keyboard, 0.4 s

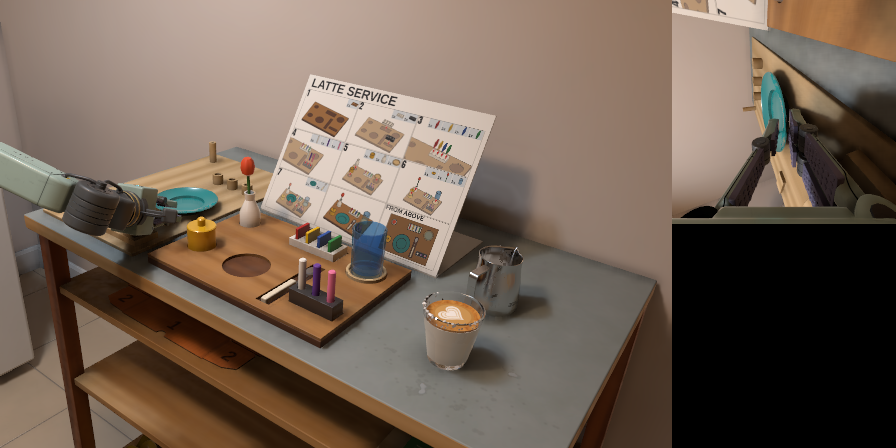R -300 514 1103, 25 40 88, -12 92 -38, 12. Base. Camera 546, 2 43 90, 100 -6 0

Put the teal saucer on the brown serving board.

> x12
